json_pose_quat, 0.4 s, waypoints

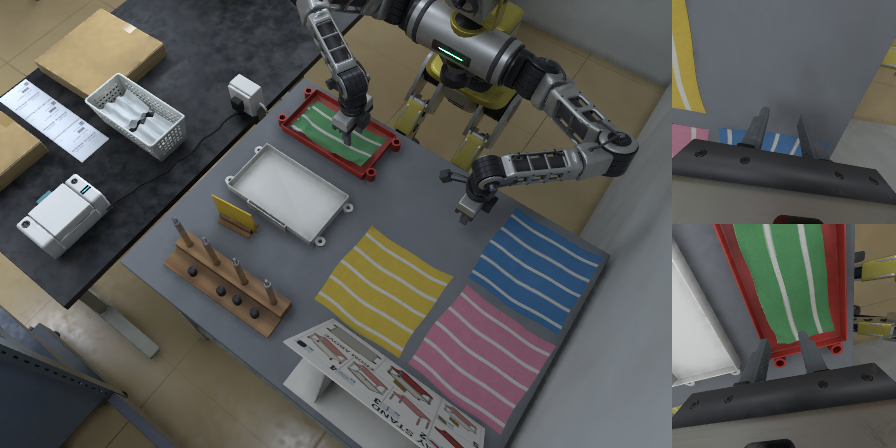R 416 -88 101, -5 0 -100, -100 -1 5, 40. L 412 279 79, -6 -1 -100, -100 -1 6, 40. Base. Camera 1097 405 1236, -35 -29 -89, -62 78 -1
{"right": {"position": [0.416, -0.088, 0.101], "rotation": [0.017, 0.709, -0.705, -0.018], "gripper": 0.040}, "left": {"position": [0.412, 0.279, 0.079], "rotation": [0.023, 0.710, -0.703, -0.019], "gripper": 0.040}, "base": [0.000, 0.000, 0.000]}

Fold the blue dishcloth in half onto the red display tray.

{"right": {"position": [0.408, -0.045, 0.102], "rotation": [-0.001, 0.709, -0.705, -0.001]}, "left": {"position": [0.403, 0.372, 0.054], "rotation": [0.002, 0.710, -0.704, -0.003]}}
